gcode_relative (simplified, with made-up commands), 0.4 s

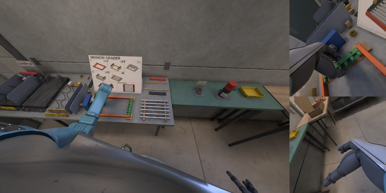R 212 -399 922, 84 22 -49, 0 -91 -42, 96, tips 15 -12 123, 21 106 124, 4 106 125. L 384 485 870, 0 -1 -100, 29 -96 1, 28, tips 15 -24 125, 24 -67 126, 6 -67 125. Base. Head 18 52. Camera 98 24 1511, 58 19 -79, 32 -95 0

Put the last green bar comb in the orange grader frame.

T2 G91 G1 X-0.1 Y0.0 Z3.9 A0.0 B0.0 C0.0 S31.7
T2 M100 (thumb) -0.1 1.6 -0.4
T2 M100 (index) 0.3 -2.5 0.1
T2 M100 (middle) 0.0 -1.8 0.2
